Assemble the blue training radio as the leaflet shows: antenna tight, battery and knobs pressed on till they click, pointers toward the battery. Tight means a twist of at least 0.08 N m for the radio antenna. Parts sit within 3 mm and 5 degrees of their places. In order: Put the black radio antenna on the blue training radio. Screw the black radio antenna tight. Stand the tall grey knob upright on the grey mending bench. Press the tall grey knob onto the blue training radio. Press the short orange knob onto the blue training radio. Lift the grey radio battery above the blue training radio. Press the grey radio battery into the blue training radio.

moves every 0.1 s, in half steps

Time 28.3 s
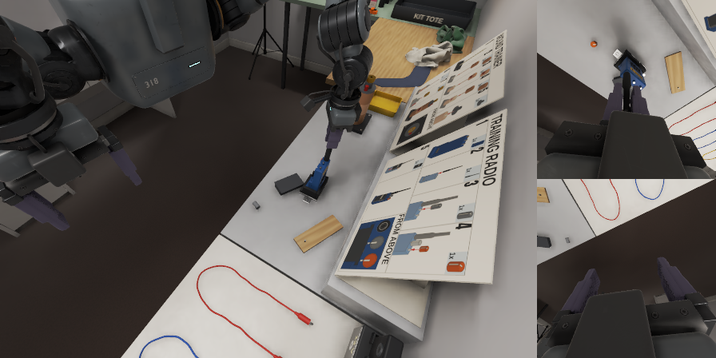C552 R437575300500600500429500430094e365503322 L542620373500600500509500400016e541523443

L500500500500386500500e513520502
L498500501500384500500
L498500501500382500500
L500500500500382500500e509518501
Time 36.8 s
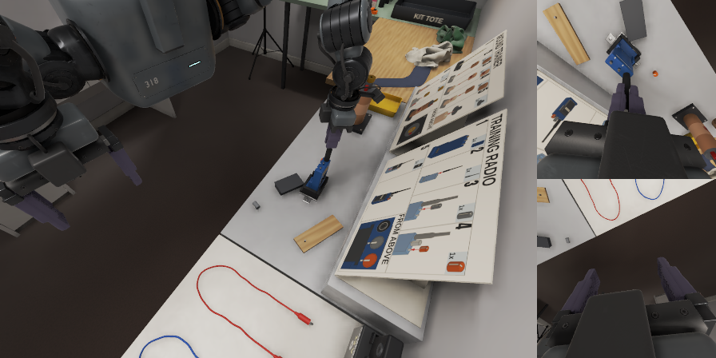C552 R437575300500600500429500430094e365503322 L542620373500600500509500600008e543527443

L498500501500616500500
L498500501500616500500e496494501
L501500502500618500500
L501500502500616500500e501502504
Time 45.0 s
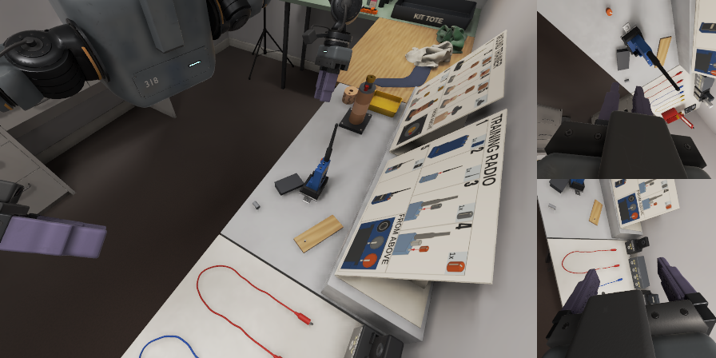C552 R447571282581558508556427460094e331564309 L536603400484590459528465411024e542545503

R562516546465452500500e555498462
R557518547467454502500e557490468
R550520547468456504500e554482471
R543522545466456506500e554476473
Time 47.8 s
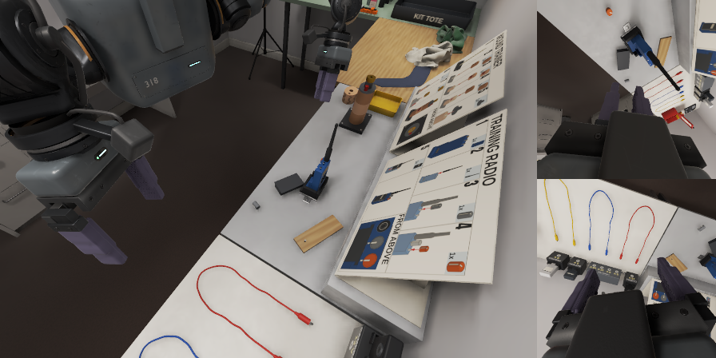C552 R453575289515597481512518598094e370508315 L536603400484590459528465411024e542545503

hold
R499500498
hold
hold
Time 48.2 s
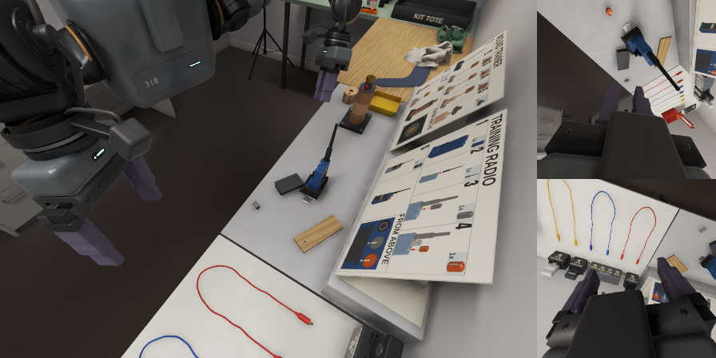C552 R453575289514597480511518598094e370508315 L536603400484590459528465411024e542545503

R501504504500498500460
R507518515499486503460
R515536529495472506460
R527558546492454509500
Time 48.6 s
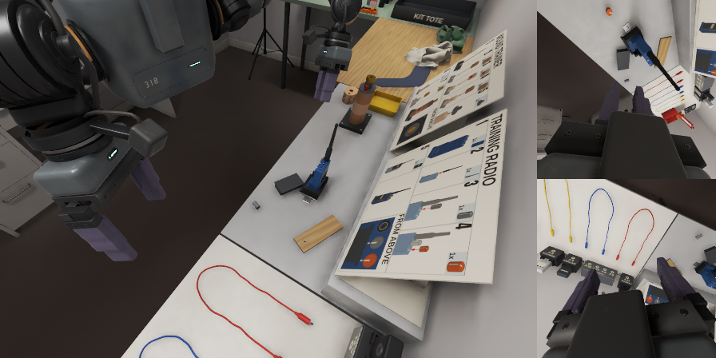C552 R454579292514597480500520598085e371509314 L536603400484590459528465411024e542545503

R536576562491438511460
R538586570491432513467
R538586570492432515500e559516482
R538584570491430513500e567520481
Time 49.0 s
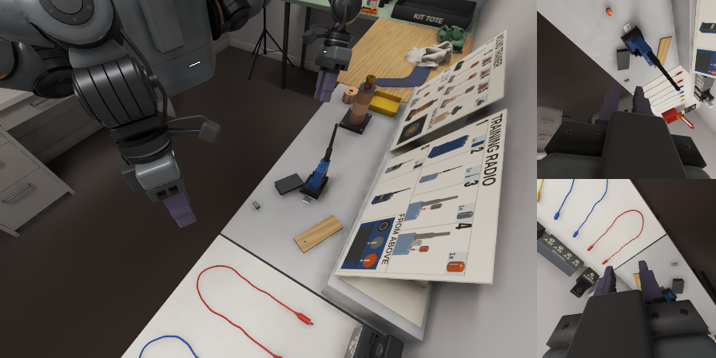C552 R462597307513597480452524584038e382511311 L536603400484590459528465411024e542545503

R538586570491430513500e574516490
R536586570491432513500e584512501
R538586570491432513500
R538584570491430513500
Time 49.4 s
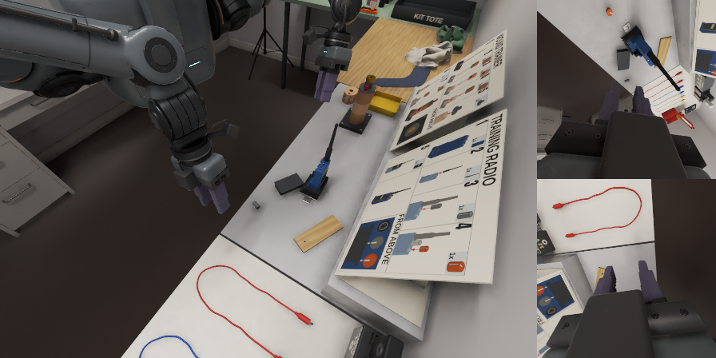C552 R471616322513597480414521546038e400514311 L536603400484590459528465411024e542545503

R538584570491430513500
R538586568491432513500
R538586568490432514500e605534535
R538586570490432514500e603536543
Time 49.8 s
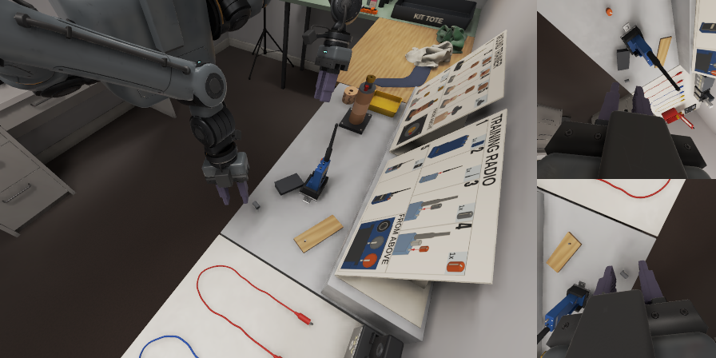C552 R479635337513597480401512494038e424521317 L536603400484590459528465411024e542545503

R536582568491434513500e596542548
R531572560493440511500
R527560548494450508500
R519542534495466506500
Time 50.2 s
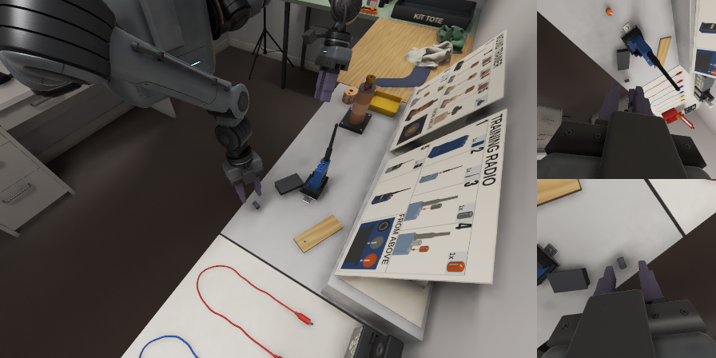C552 R486652351514597480413502450038e442530327 L536603400484590459528465411024e542545503

R510524520497480503500
R505512509499490503500
hold
hold
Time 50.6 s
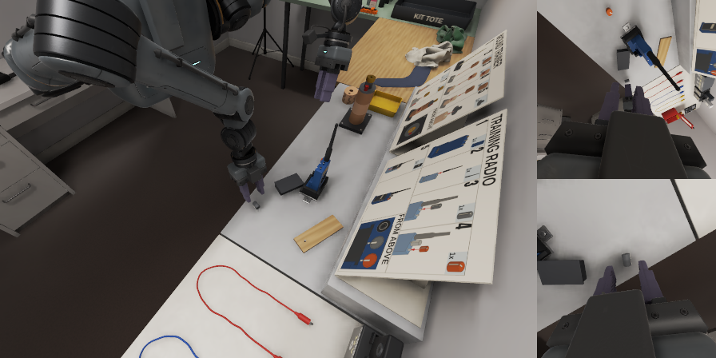C552 R488655353514597480418500442038e445533329 L536603400484590459528465411024e542545503

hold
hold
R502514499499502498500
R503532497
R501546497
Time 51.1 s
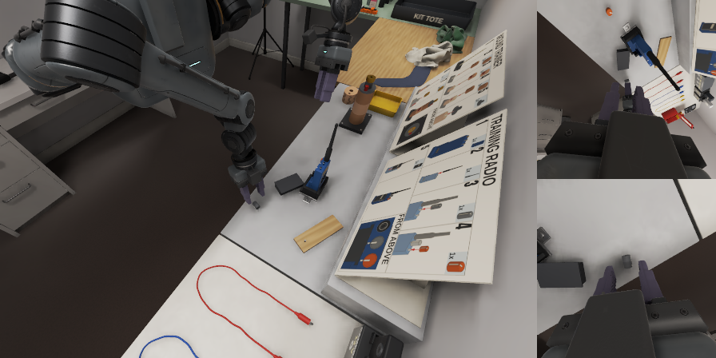C552 R488658353514597480418500443038e447535329 L536603400484590459528465411024e542545503

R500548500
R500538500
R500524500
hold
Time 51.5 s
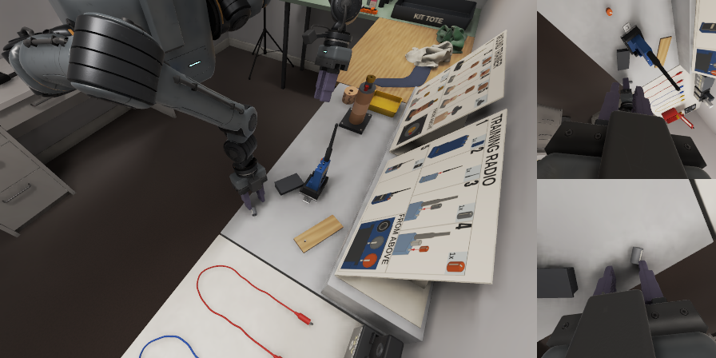C552 R488666353514597480418500443039e449541330 L536603400484590459528465411024e542545503

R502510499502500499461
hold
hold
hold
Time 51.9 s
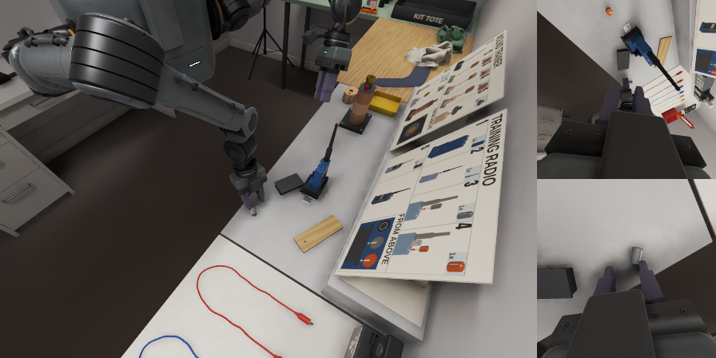C552 R488666353513597479418499443039e450541330 L536603400484590459528465411024e542545503

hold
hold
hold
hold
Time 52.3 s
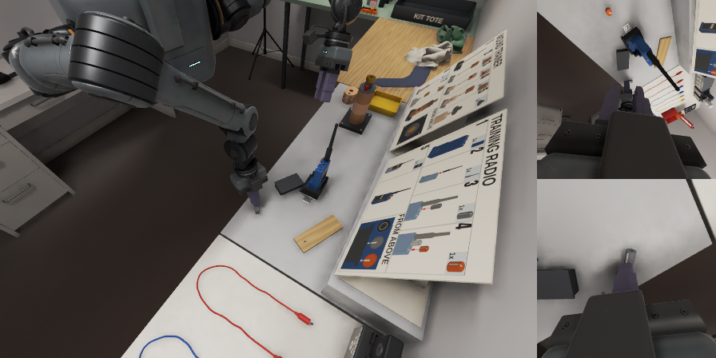C552 R488665353514597479418500443000e449541330 L536603400484590459528464411024e542545503

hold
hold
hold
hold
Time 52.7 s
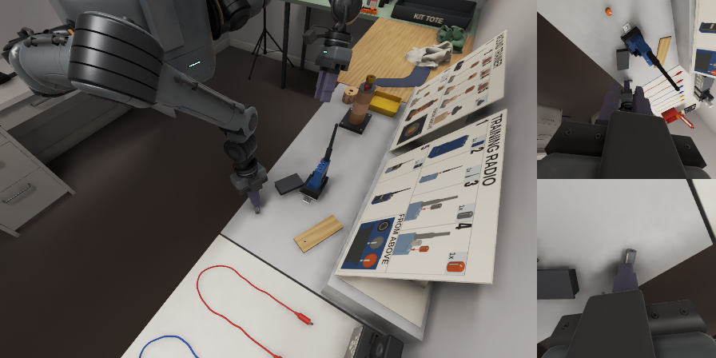C552 R488665353515597479418500443000e449541330 L536603400484590459528464411024e542545503

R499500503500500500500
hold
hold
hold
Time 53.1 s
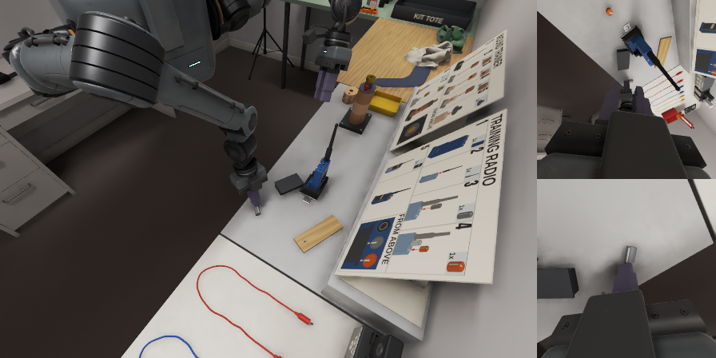C552 R488666353515597478418500443000e450541330 L536603400484590459528465411024e542545503

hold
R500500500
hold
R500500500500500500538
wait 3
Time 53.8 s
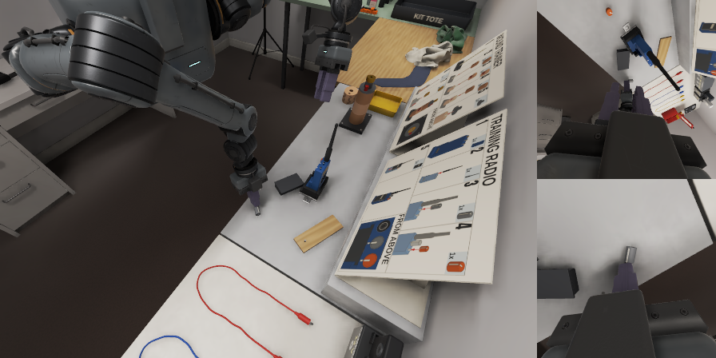C552 R488666353515597479418500443000e449541330 L536603400484590459528465411024e542545503

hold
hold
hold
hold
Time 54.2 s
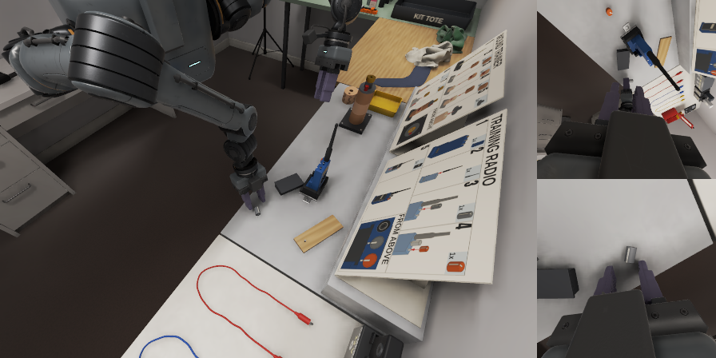C552 R488665353515597479418500443038e449541330 L536603400484590459528465411024e542545503

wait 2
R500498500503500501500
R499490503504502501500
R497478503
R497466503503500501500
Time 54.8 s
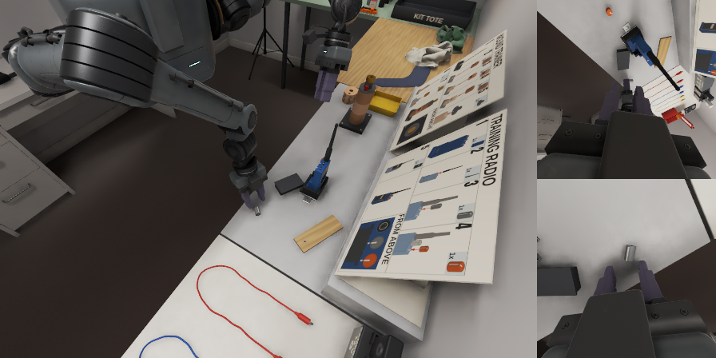C552 R488663353514597480417501444038e448539329 L536603400484590459528465411024e542545503

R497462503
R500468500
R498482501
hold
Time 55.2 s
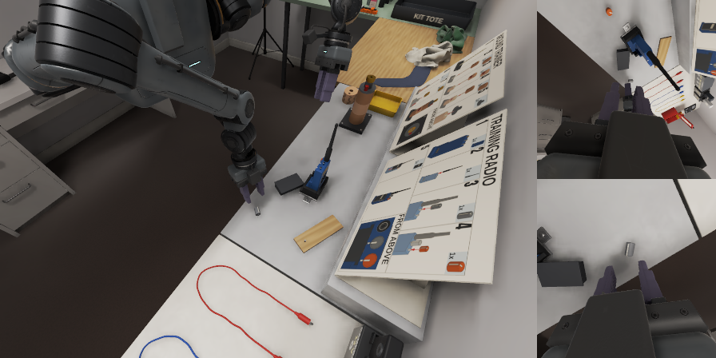C552 R488656354514597481418501443038e445534328 L536603400484590459528465411024e542545503

R500500500
hold
hold
R502498493500512500500
R505496484500526500500
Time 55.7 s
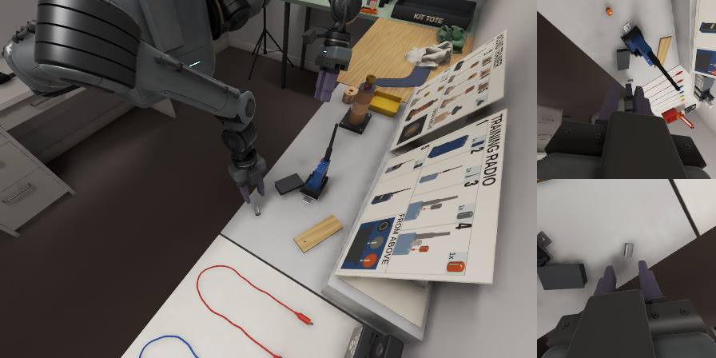C552 R488656352512597480414501449038e445534328 L536603400484590459528465411024e542545503

R508494479500534500500
R507494477498538501500
R507496481498532501500
R505498488500520500500
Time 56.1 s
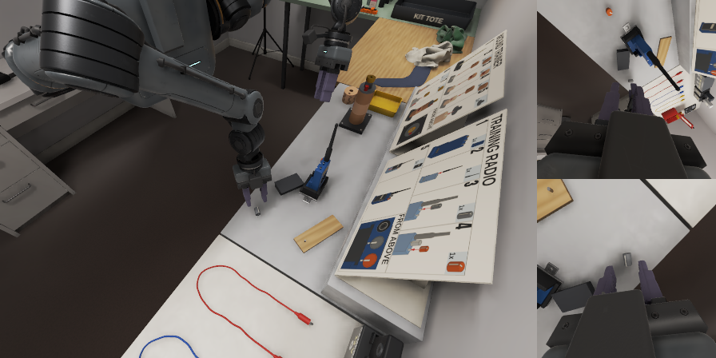C552 R489655348507597477404500471038e446536328 L536603400484590459528465411024e542545503

R500498494
hold
hold
hold
R500516500499502496500
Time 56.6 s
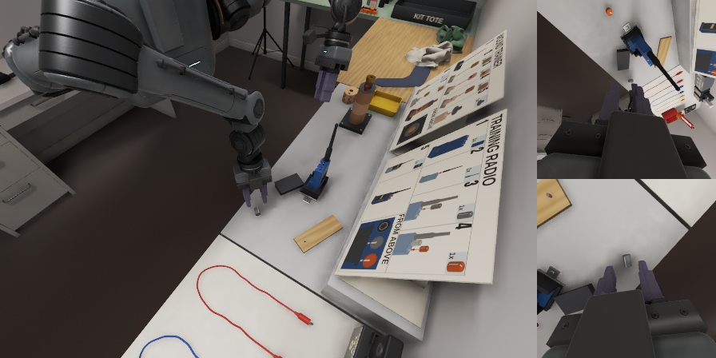C552 R489655348507597477404500473038e445536327 L536603400484590459528465411024e542545503

R500534500500504494500
R501548502500504494500e509544487
R502550499e507556481
R500540500
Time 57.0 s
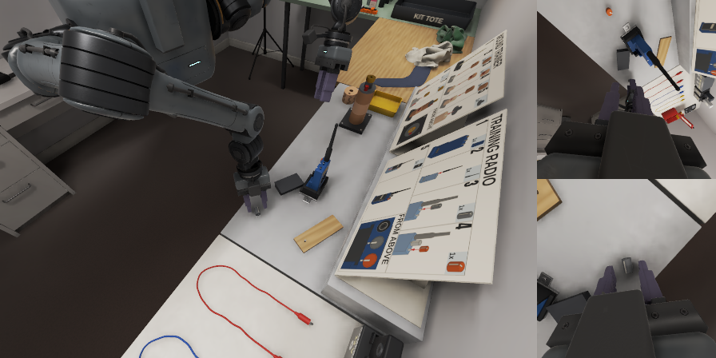C552 R490664348510597477403504476038e447545325 L536603400484590459528465411024e542545503

R500524500
R500512500
hold
hold
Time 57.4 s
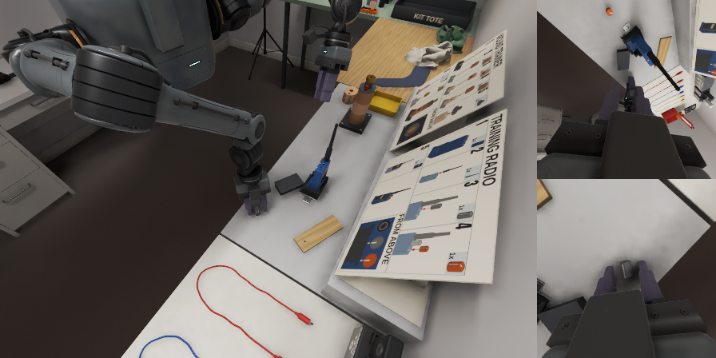C552 R490668348510597477403504476038e448548325 L536603400484590459528465411024e542545503

R500500500500500500462
hold
hold
hold
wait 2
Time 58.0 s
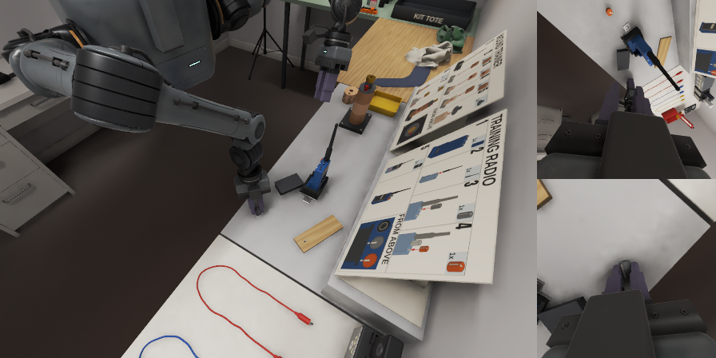C552 R490668348510597477403504476015e448548325 L536603400484590459528465411024e542545503

hold
hold
hold
hold
R500476500501502497500
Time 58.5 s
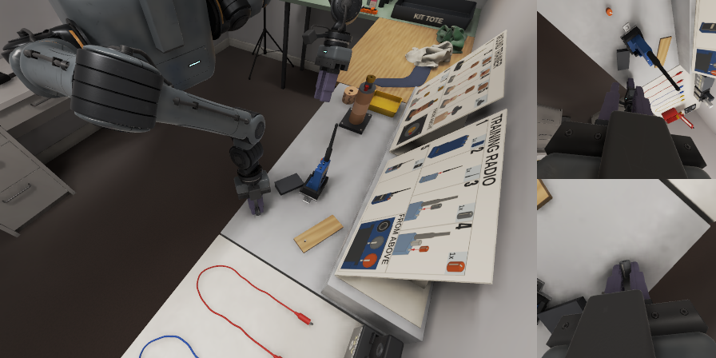C552 R489667348510597477403504476015e448548325 L536603400484590459528465411024e542545503

R497456499504506492500
R496462493511524476500
R495480491518542457500
R493492492522550449500
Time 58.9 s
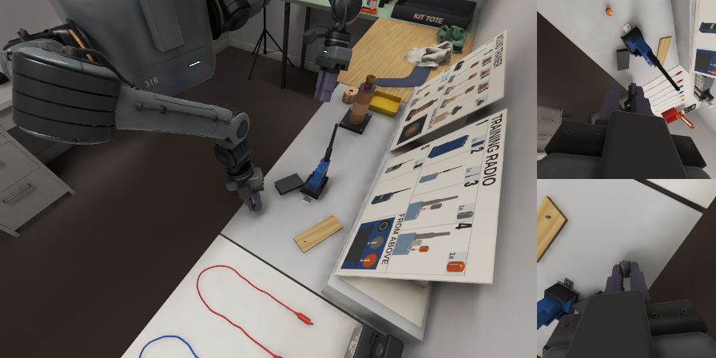C552 R489660346528594482404528499015e438544316 L536603400484590459528464411024e542545503

R493496492526550448500
R493498492532548448500e397564419
R493498492535546450500e379586420
R491498492540544452500e360596432
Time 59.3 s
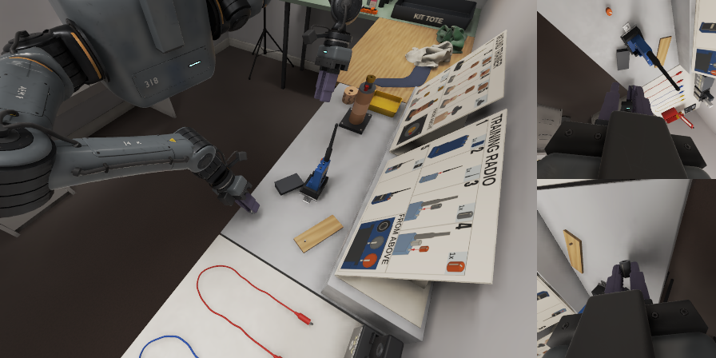C552 R487659345556582489428555542015e417557299 L536603400484590459528464411024e542545503

R492498496546542452500e330622446
R492496494548538454500e316638473
R490494488550536453500e341616501
R491492486553532454500e381580516
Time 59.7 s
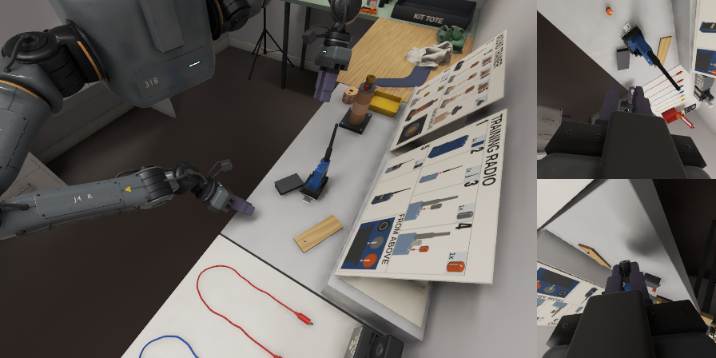C552 R485659343578562496464549579015e383582293 L536603400484590459528464411024e542545503

R491492486557528453500e412560521
R492492488559522454500
R491492490560518456500
R491500492553514463500
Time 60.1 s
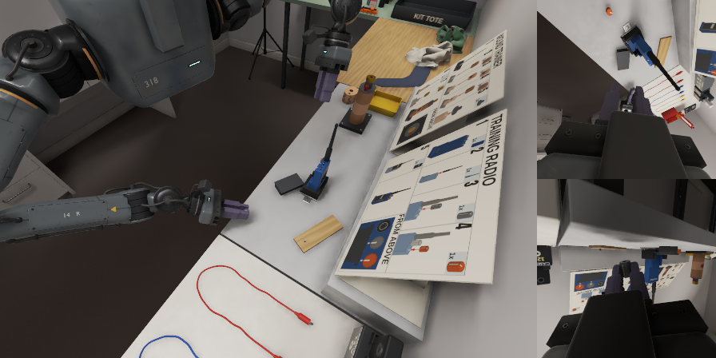C552 R483657340594535503491515598015e367593297 L536603400484590459528464411024e542545503

R492508494545510469500
R495518497526506482500
R500522500508502493500
R503516501
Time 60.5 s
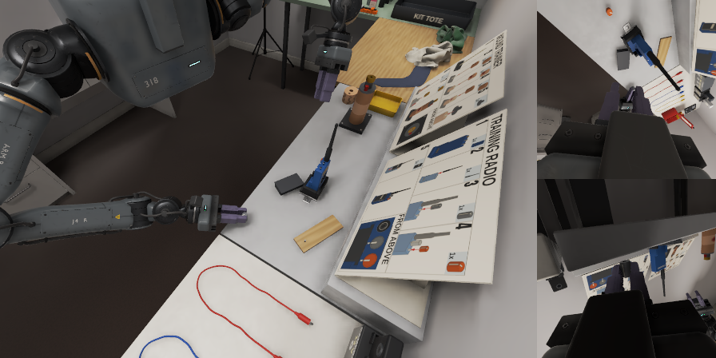C552 R482661339597524504495500600015e366600300 L536603400484590459528465411024e542545503

R501506502
hold
hold
hold
R502504499
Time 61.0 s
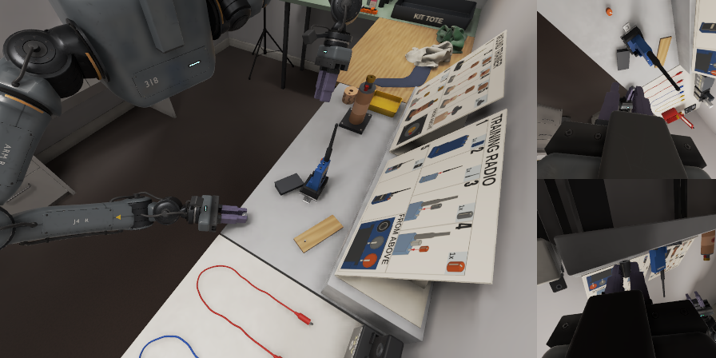C552 R482661339597524505495500600015e366600300 L536603400484590459528465411024e542545503

R502508499501500502500
R502510499
R502508499499500503500
R501508502
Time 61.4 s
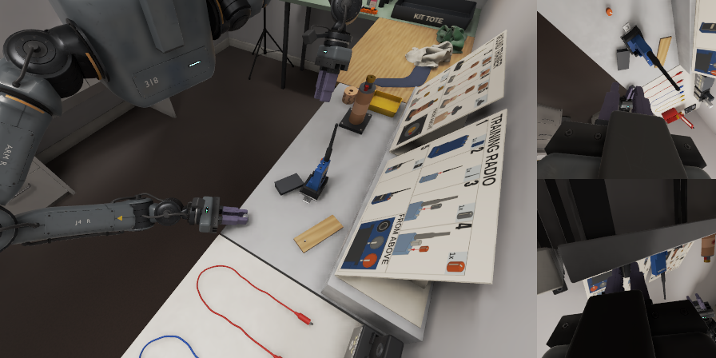C552 R482663339597525505495500600015e367601300 L536603400484590459528465411024e542545503

R500508500
R500510500
R500510500
R500510500e510502499
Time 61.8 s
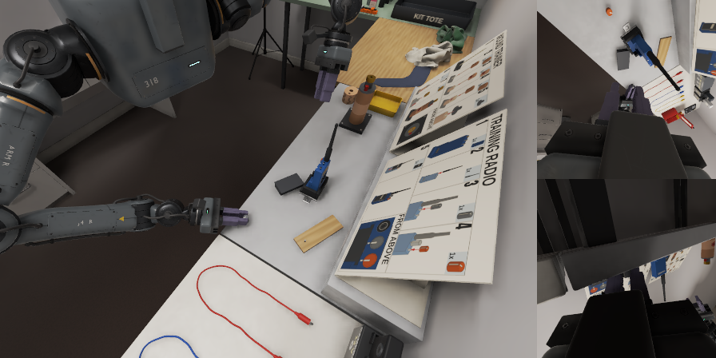C552 R482665339597525504495500600015e367602301 L536603400484590459528465411024e542545503

R500512500
R500500500
hold
hold
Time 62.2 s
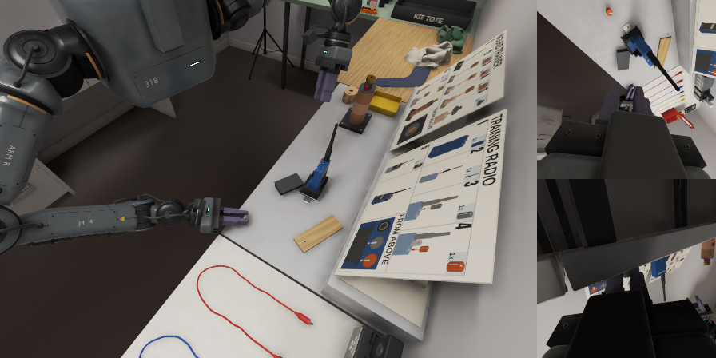C552 R482665339597525504495500600015e368601300 L536603400484590459528465411024e542545503

hold
hold
hold
R500500500500500500511
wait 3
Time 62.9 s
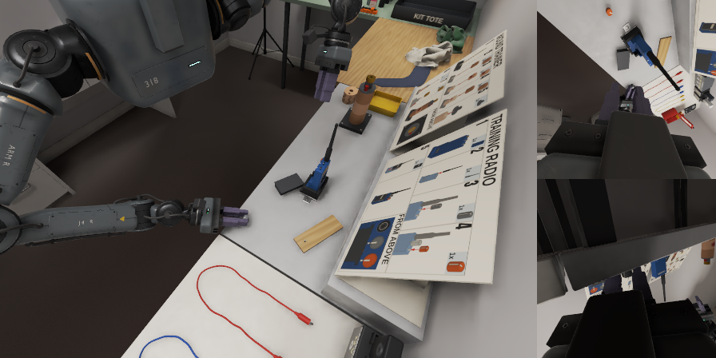C552 R482665339597525504495500600026e368601300 L536603400484590459528465411024e542545503

hold
hold
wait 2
R485480498
R472458498503500501500
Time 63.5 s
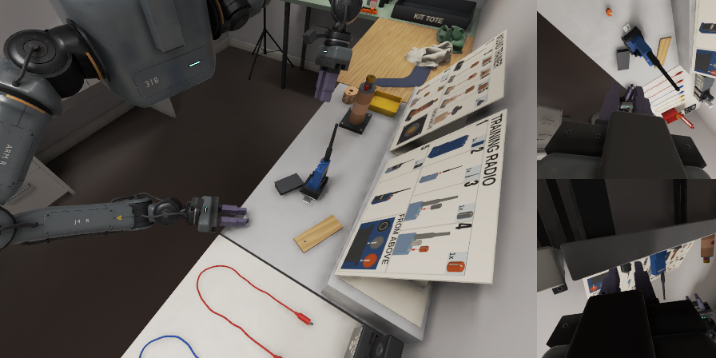C552 R480662339597525504495500600026e366600300 L536603400484590459528465411024e542545503

R470454497515500516500
R479460500529498533512
R494476502539498544500
R505496503545500551500
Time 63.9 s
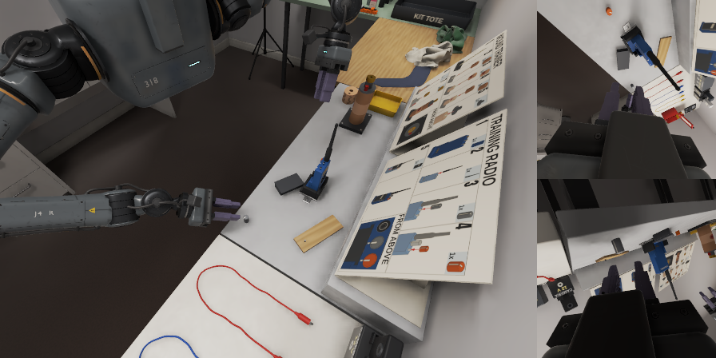C552 R477655339587547514498476597026e358586297 L536603400484590459528464411024e542545503

R511504501547504557500
R510506499544508560500
R510504499538512563500
R508504500535514565500e598448480
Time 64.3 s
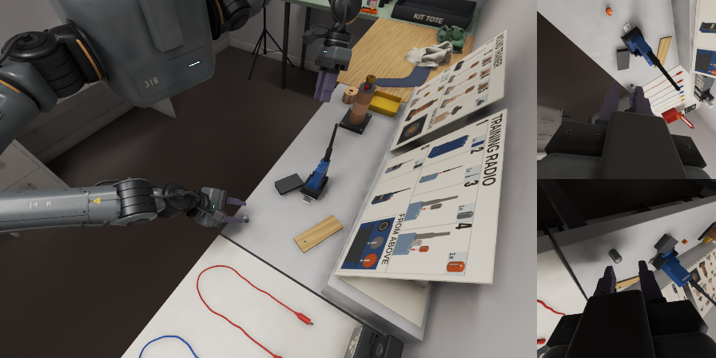C552 R479656340561574528521451584038e370576293 L536603400484590459528465411024e542545503

R508502500531518566500
R506500498527520567500
R506500498523522568500
R508498498517522570500
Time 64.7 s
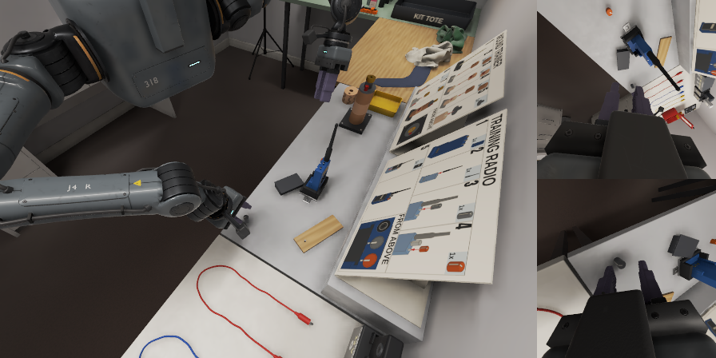C552 R480656339525590537558456569038e393567292 L536603400484590459528465411024e542545503

R506496500511522570500
R506494500509524569500
R506494500505522563500
R506494500502518554500e607484549
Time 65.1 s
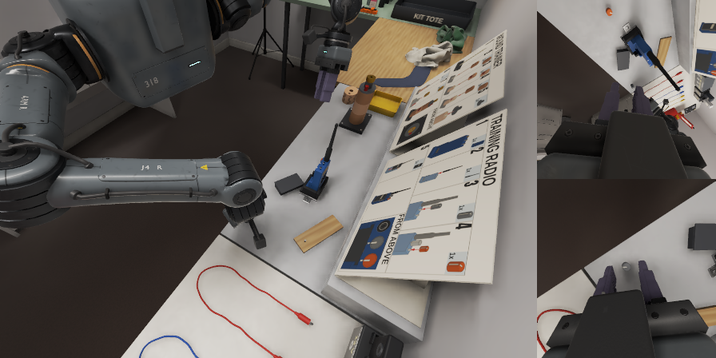C552 R481655339491591541581483556038e419563299 L536603400484590459528465411024e542545503

R504496501499512538500
R503498501499508523500e549488531
hold
hold
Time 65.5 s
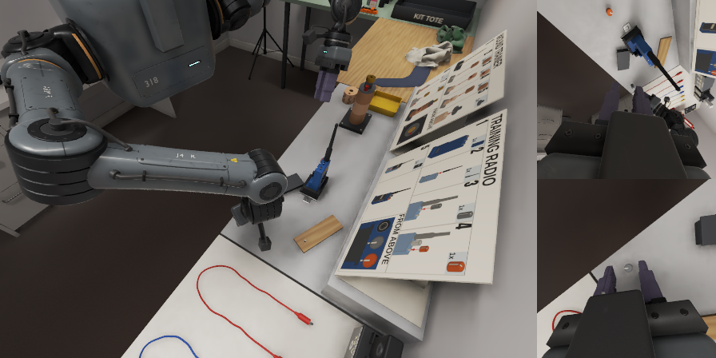C552 R481654339476588541586500551038e430561306 L536603400484590459528465411024e542545503

hold
hold
R500514500501514502500
R500532500501526502500
R500546500502522499500
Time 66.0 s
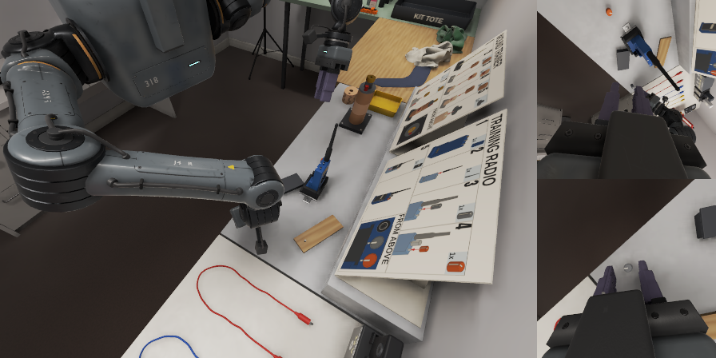C552 R482657339479588544591500542038e428564304 L536603400484590459528465411024e542545503

R500550500502514499500
R503538501500508500500
R500524500
R500512500
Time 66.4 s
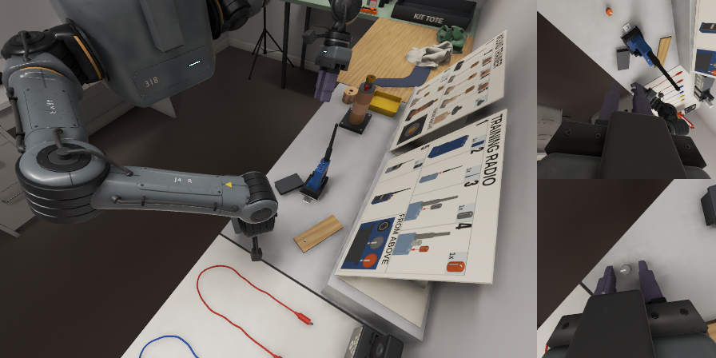C552 R482666339483587546593500536038e427570304 L536603400484590459528465411024e542545503

R500504500
hold
R500500500500500500462
hold
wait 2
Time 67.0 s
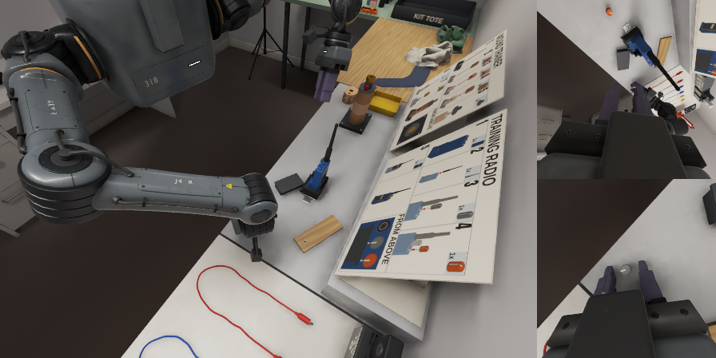C552 R482666339483587545593500536031e427571304 L536603400484590459528465411024e542545503

hold
hold
hold
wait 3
R500478500
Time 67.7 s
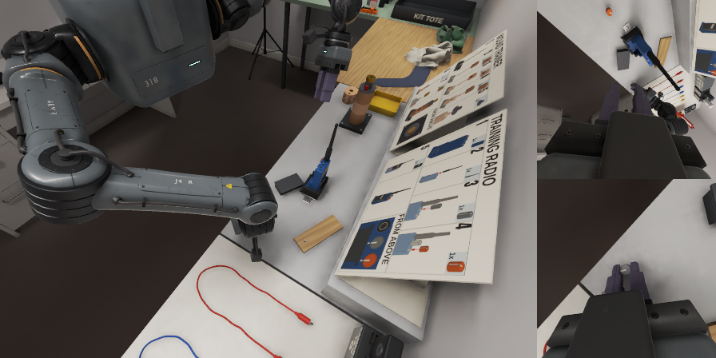C552 R482666339483587545593500536015e427571304 L536603400484590459528465411024e542545503

R506456505500504500500
R534442517497516499500
R564438530496528499500
R582440542496536501500
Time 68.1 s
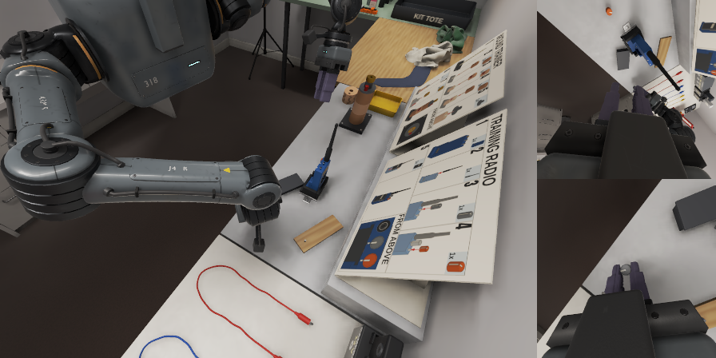C552 R489655342488588545597500525015e427566304 L536603400484590459528465411024e542545503

R591444545496542499500
R594446546497544499500
R594444546499542498500e535488527
R594444546499542498500e539486530
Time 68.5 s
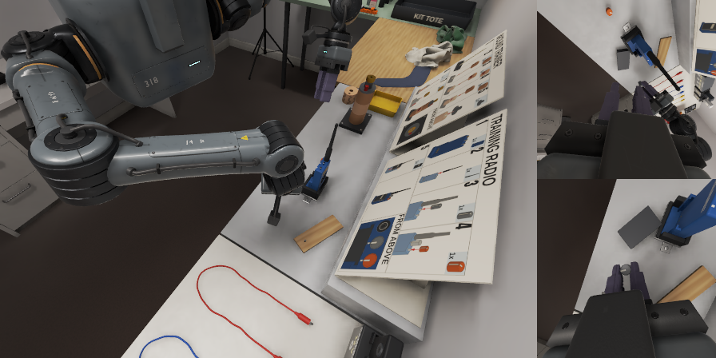C552 R509643353503589545600500493015e435565309 L536603400484590459528465411024e542545503

R592444547499544498500e539490530
R592446547504544499500e540494536
R589448546506542498500e540488540
R581454540503536497500e538492541
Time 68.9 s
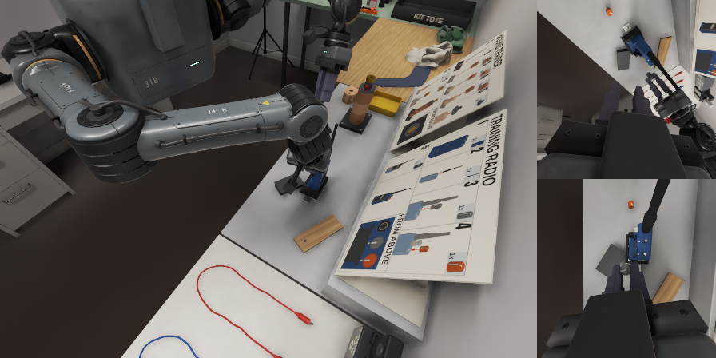C552 R529631363518588543592500461015e444562318 L536603400484590459528465411024e542545503

R566466532503530497500e530496537
R539488519504520499500
R517506507
R504510501500502500500
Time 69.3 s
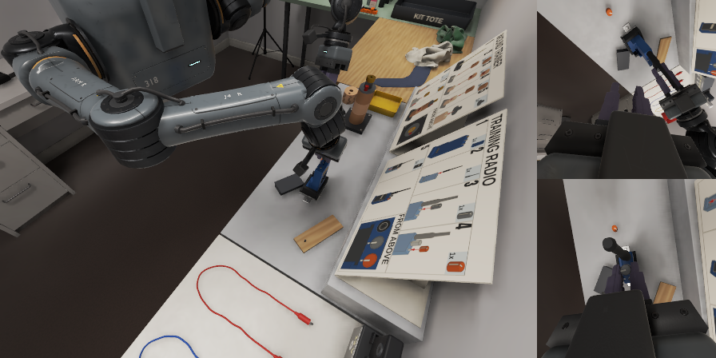C552 R539627368525587542585501448015e449562323 L536603400484590459528465411024e542545503

hold
hold
hold
R500502500
R500506500500502500500
